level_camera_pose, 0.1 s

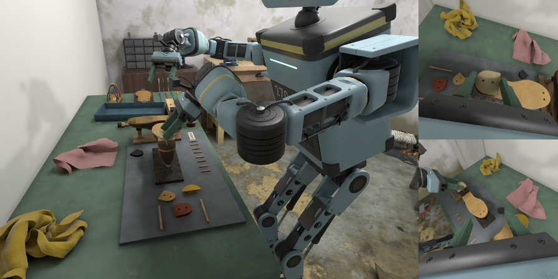R -187 226 978, -20 66 -72, -96 1 27, 71. L -127 316 709, -65 74 -16, -25 -1 97, 52. Base. Camera 501, 1 44 90, 100 -1 0
R453556495480566428404501527071 L468579427435574484475499597052 B500500500

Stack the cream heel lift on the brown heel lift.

R453557495 L468580427435574484475499597043
